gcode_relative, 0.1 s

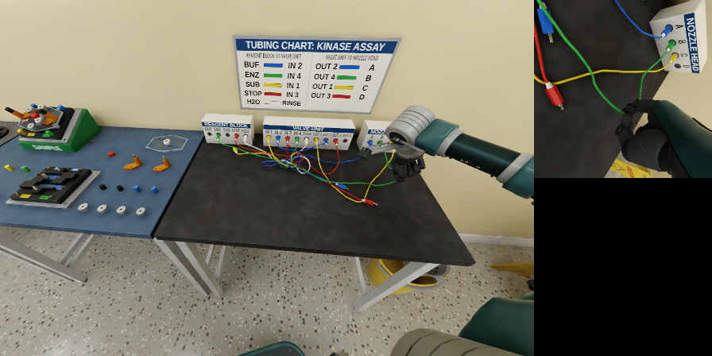R 401 -526 102, -58 -32 -75, 79 -47 -40, 0, tips 33 78 94, 29 110 121, 5 40 64, -10 37 59, -22 37 54. Base. Head -14 46. Camera 131 -25 537, 67 -17 -72, -24 -97 0

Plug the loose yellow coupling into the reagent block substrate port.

G91 G1 X1.2 Y1.5 Z-9.4 A1.5 B-3.6 C-1.1 S0.0
